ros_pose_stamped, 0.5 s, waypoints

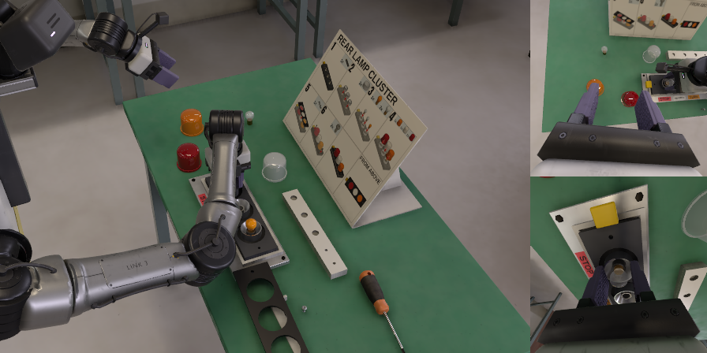R 553 96 881, 0 0 -100, 100 -6 0, 36. L 497 329 1062, 70 -16 -69, -22 -97 0, 58. Base. Camera 169 -932 1979, 30 65 -70, 91 -41 1
right_pose: {position: {x: 0.5527, y: 0.0961, z: 0.8813}, orientation: {x: -0.729, y: -0.685, z: -0.002, w: 0.001}}
right_gripper: {position: 0.0364}
left_pose: {position: {x: 0.4973, y: 0.3291, z: 1.0620}, orientation: {x: 0.914, y: -0.103, z: 0.390, w: 0.045}}
left_gripper: {position: 0.0577}
base: {forward: 0.0000, left: 0.0000, turn_left: 0.000}

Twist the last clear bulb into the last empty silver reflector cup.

right_pose: {position: {x: 0.5499, y: 0.0736, z: 0.9266}, orientation: {x: -0.755, y: -0.656, z: -0.021, w: 0.002}}
left_pose: {position: {x: 0.5399, y: 0.3308, z: 1.0312}, orientation: {x: 0.921, y: -0.212, z: 0.325, w: 0.037}}
